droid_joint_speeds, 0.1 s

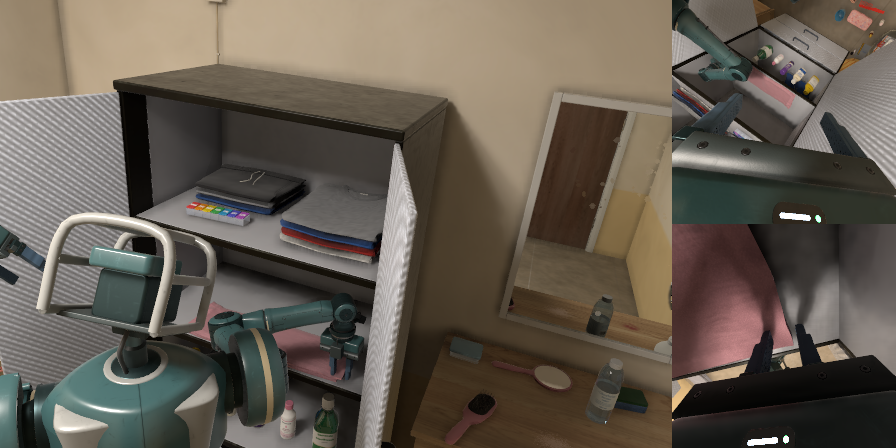R joints 70 -6 84 111 106 98 -57, 288 -517 839, -4 -4 -100, -72 -69 5, 32. L joints 130 63 -86 104 -41 88 -160, 363 189 1213, 11 -62 -78, 61 66 -44, 110. Torso joints 326. Camera -732 6 1799, 83 -38 -41, -38 -92 8

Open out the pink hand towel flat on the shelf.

[-0.02, -0.08, -0.04, 0.00, -0.03, -0.04, 0.08, 0.73, -0.01, 0.00, 0.00, -0.01, 0.00, 0.00, -0.01, 0.00, -0.001]
